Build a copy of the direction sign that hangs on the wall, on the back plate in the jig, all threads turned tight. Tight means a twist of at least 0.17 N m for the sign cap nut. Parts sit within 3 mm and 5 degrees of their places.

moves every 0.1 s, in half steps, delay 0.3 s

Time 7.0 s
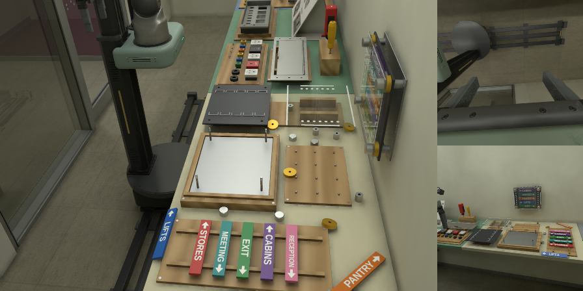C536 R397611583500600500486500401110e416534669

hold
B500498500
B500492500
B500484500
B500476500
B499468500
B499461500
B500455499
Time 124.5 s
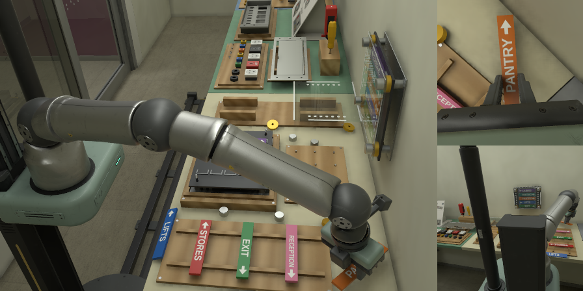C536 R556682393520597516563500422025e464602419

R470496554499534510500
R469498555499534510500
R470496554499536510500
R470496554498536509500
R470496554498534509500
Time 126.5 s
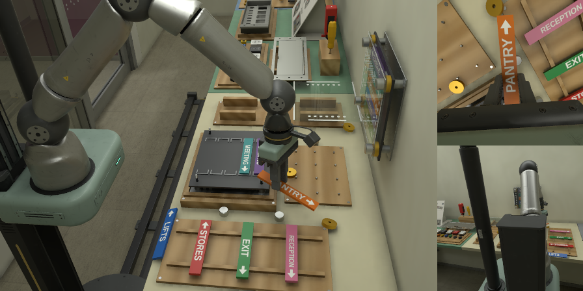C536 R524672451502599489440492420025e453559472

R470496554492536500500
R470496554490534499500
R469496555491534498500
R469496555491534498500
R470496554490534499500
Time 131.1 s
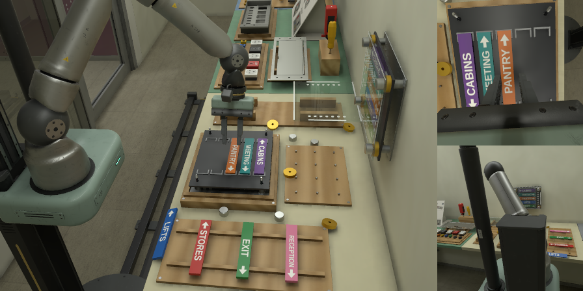C536 R496671493492596472401495514029e433555510

R457506407504498493500
R459506408502498491500
R459506408504500490500
R459506408505500491500
R459506408504500493503
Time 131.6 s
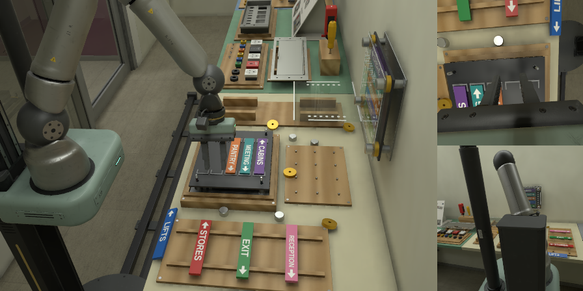C536 R484673467500597477401503513032e428546495

R459506408504500493500
R459506408505500491500
R459506408505500491500
R459506408504500493500e487494426
R461506413504500493500e485498430
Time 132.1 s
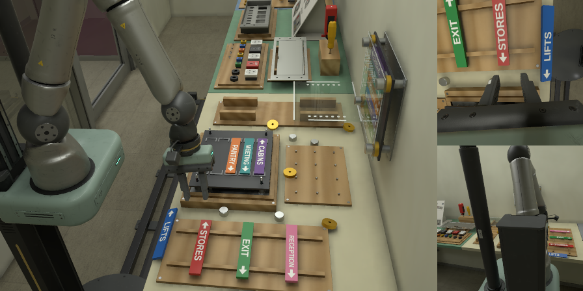C536 R473675442509598481401511513035e425541477

R464506418504498493500e481498429
R462506417502498491500e478500426
R462506417504500493500e477504427
R461506413504500493503e475506429
R459506408505498491500e471510428
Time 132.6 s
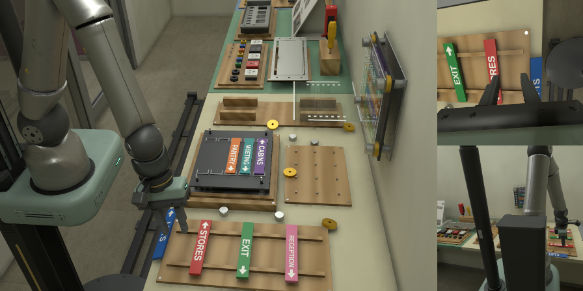C536 R462676417516598486403518513035e421539456

R458506410505498491500e470512429
R458506410505498491500
R459506408504498490500
R457506407502500491500
R461504415504500493503
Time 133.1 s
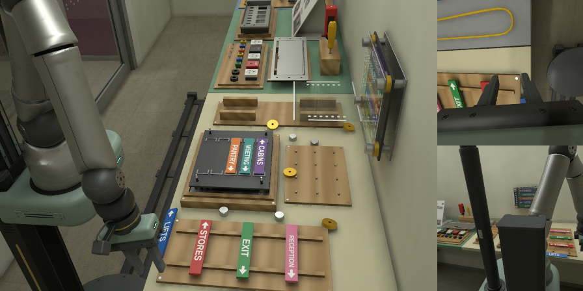C536 R450678393524597490404526514038e414542436

R467504426504500493500
R473504440503500494500
R481502461
R491502481501500499500
hold
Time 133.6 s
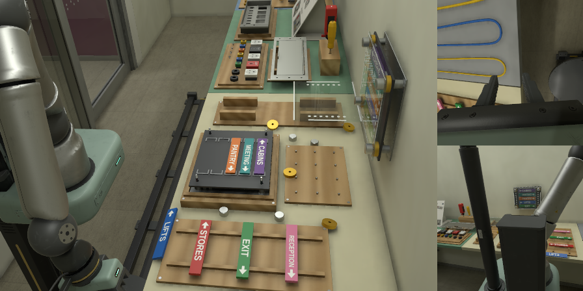C536 R440679369532594494407533514041e408548419

hold
hold
hold
B500503500
B500511500
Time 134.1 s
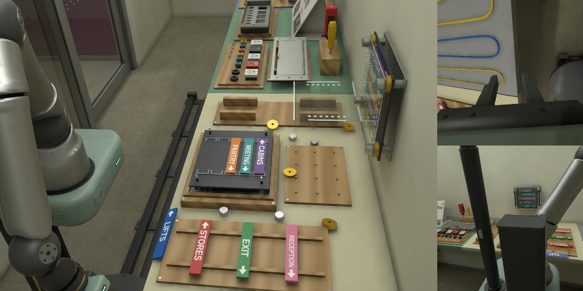C536 R437680363534594496407534514041e406550416

B500521500
B500532500
B500542500
B500550500
B500556500
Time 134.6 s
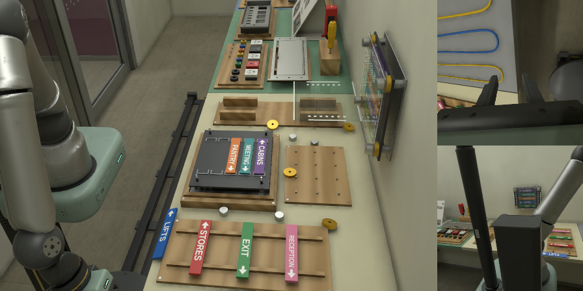C536 R438680368534594496407534514041e407550420

B500561500
B500564500
B500564500
B501562501
B501559501
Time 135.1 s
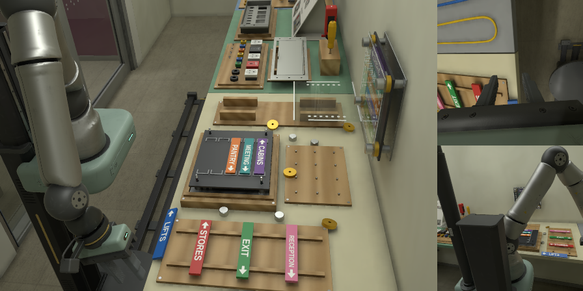C536 R442680396534594495407534514041e411550449

B500555500
B500548500
B500539500
B500530500
B500519500
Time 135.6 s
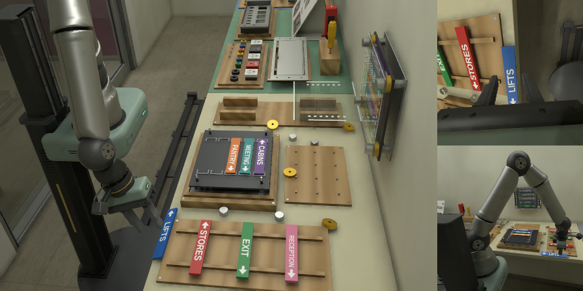C536 R447680430534594495407534514041e417550482

B500508500
R500500497
hold
hold
hold
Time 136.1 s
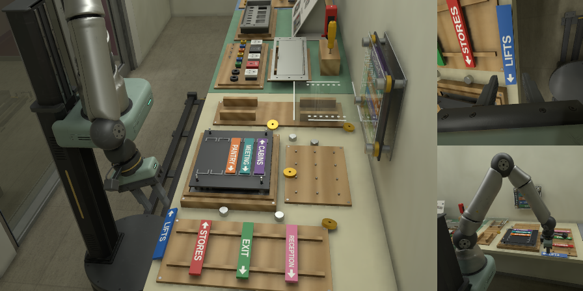C536 R450680445534594495407534514041e419550497

R503508500
R507518498
R513532495499500499500
R515540495497500497500
R515540498
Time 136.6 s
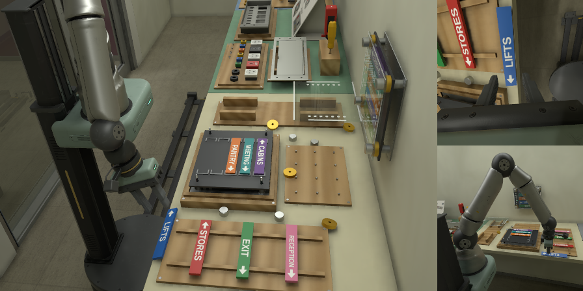C536 R450680444534594495407534514041e419550496

R513534498
R510526498
R508518500
R503510500
hold
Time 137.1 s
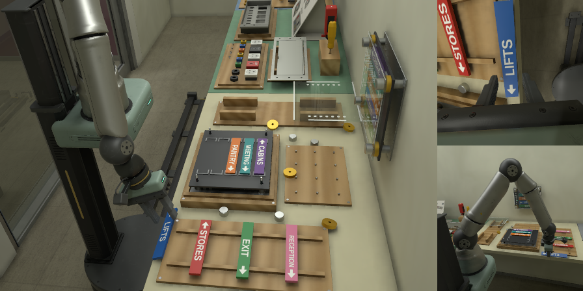C536 R454690443535594495407535514041e420556488

R500500500
R501500501501500499491
hold
hold
R501500499500500500468
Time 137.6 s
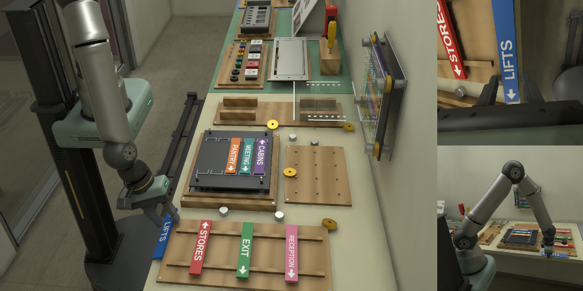C536 R454693443535594494407535514041e420558486

hold
R500500500
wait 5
R500500497
hold
hold
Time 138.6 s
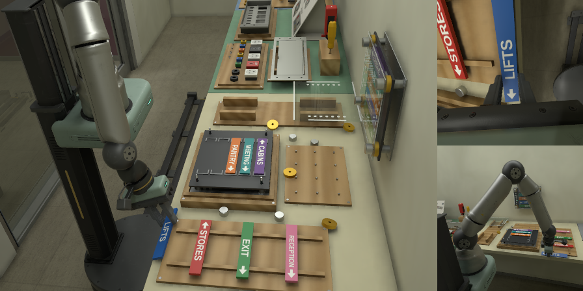C536 R455693443535593495408536514025e420558486

hold
R500490500
R500476500
R499454501
R502438504499500501500
R515436525500500506500
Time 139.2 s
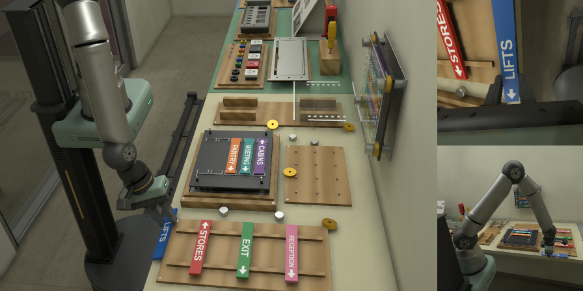C536 R455692443535593495408536514025e420558487

R529446551502500513500
R541464570501500517500
R548482578502500518500
R549490583502500518500
R549490585502500518500
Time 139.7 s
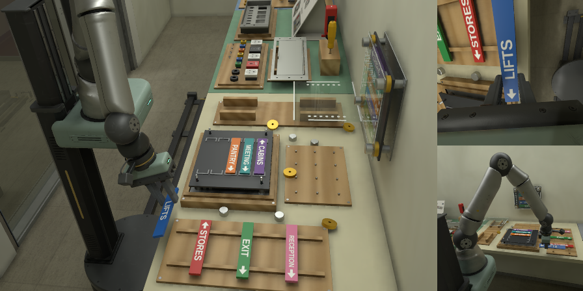C536 R457678447533594495407533514025e424548502

R549488585501500520500
R551490584502500521500
R551490584504500520500
R551490584502500518500
R549490585502500518500
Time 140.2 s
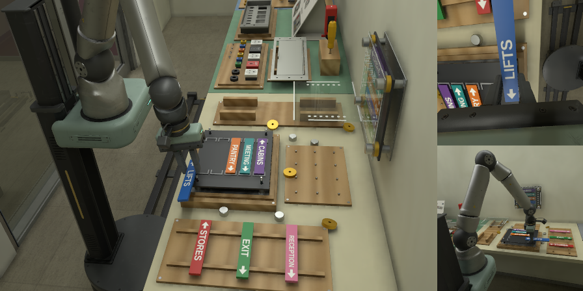C536 R471673472514599496402514514025e436544522

R549492583502500518500
R538512565502500515500
R528530547501500511500
R515532525
R505524510
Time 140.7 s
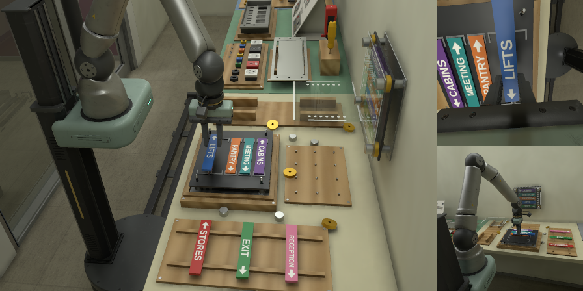C536 R485670495495600499401495515025e445545539

R499512501
R500504500
hold
hold
hold
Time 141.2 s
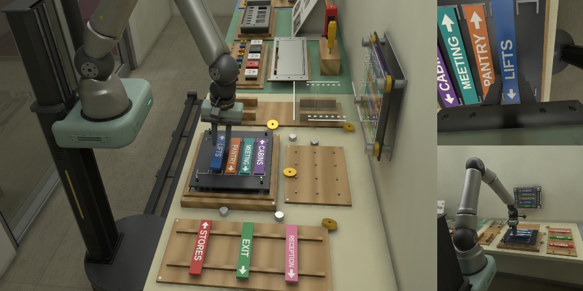C536 R489677502490599499402490515025e452549542

R503504500501500501500
R504508501
R503510500
R500510500
R500508503
R500504503
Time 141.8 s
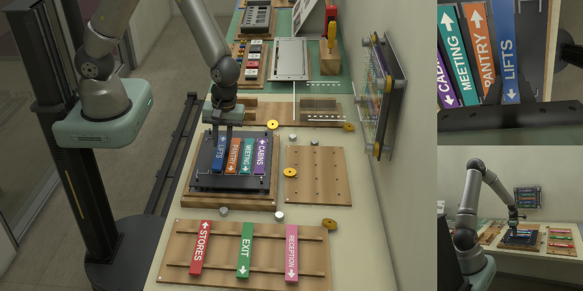C536 R490678502489599500402490514025e454550541

R500502503503500500500
R500502500504500498500
R501502499504500498500
hold
R501502499501500496500
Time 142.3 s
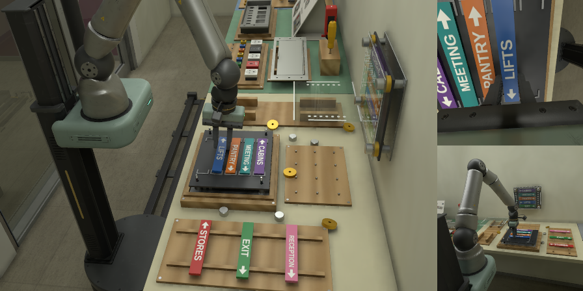C536 R490680502490599501402490514025e455550541

R501502499498500487500
R500502500498500485500
R500502500498500490500
R499502499498500496500
hold
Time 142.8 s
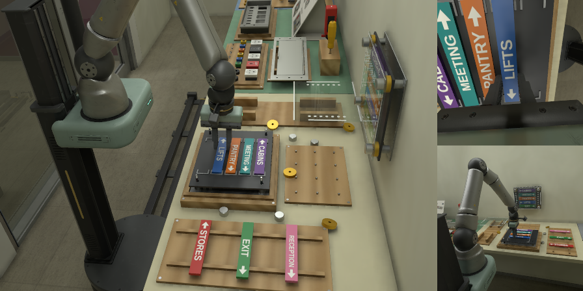C536 R490680502496600501401496515025e453550539

R500502500
R500502500500500500500
hold
R500502500500500500510
R500502500500500500504
R500502500
R499494499
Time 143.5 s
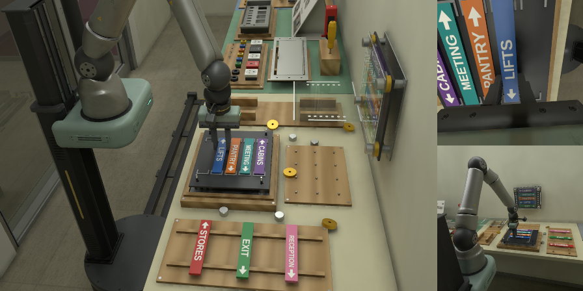C536 R490680502500600500401500515025e451548538

R497482500
R501466496
R504454487
R507462460
R509484425500500500503
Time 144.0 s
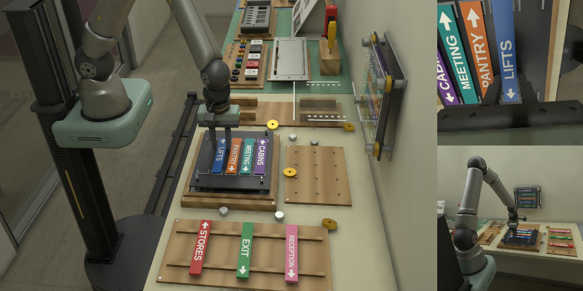C536 R489679502500600500401500515029e450547538

R515498400
R516504396500500500503
R515506397
R515508397
R516508396
